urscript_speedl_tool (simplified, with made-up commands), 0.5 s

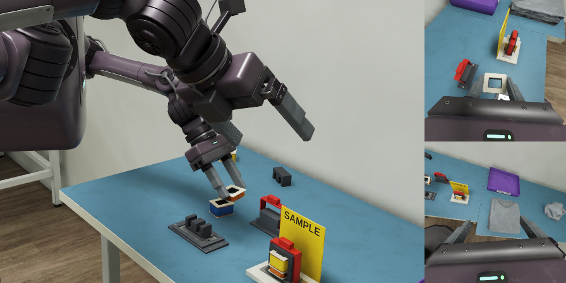R 78 267 740, 62 73 29, 69 -33 -65, 110. L 60 577 1227, 52 75 -41, -63 1 -78, 49. Base. Camera 709, 1 35 93, 100 -3 0

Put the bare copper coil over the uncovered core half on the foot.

right: speedl(in_tool([0.000, -0.001, 0.000, 0.00, 0.00, 0.00]), a=5)
right: rq_move(0)
left: speedl(in_tool([-0.163, 0.060, -0.005, -0.25, 0.00, 0.30]), a=5)
left: rq_move(152)
set_base([0.000, 0.000, 0.000])
